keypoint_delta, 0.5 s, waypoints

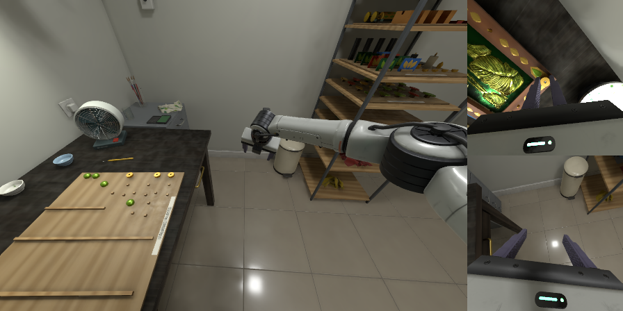R 104 440 525, 7 85 52, 93 14 -35, 96. L -818 468 -20, 0 100 0, -75 0 66, 23. Base. Camera 526, 0 65 76, 100 0 0

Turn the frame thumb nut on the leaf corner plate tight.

R500500500 L501500502522500489478500512 B500500500
